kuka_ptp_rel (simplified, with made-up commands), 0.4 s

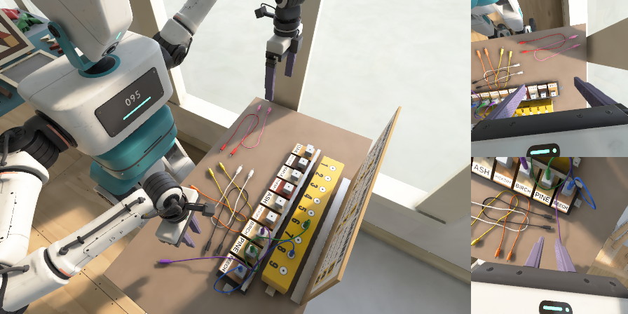R joints 90 44 -91 118 87 -88 -120, 406 -155 105, 6 1 -100, 24 -97 0, 30. L joints -22 127 36 102 124 -90 30, 406 345 293, 0 0 -100, 0 100 0, 128. Torso joints 342. Base. Camera 655 -271 788, -35 49 -80, 84 53 -4

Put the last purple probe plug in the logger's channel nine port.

R: PTP_REL {A1 -4.34, A2 -2.23, A3 -4.55, A4 -14.18, A5 10.82, A6 -12.48, A7 -19.83}
R: GRIP(33.5)
